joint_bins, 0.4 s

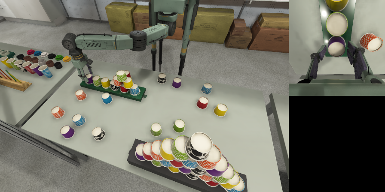R joints 8 102 90 60 -100 -96 21, 732 -408 900, 1 -1 -100, 100 0 1, 62. Torso joints 607. Base. Camera 1234 217 1517, -57 -26 -78, -33 94 -7

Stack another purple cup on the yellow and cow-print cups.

89 140 119 182 113 126 110 131 129 128 128 128
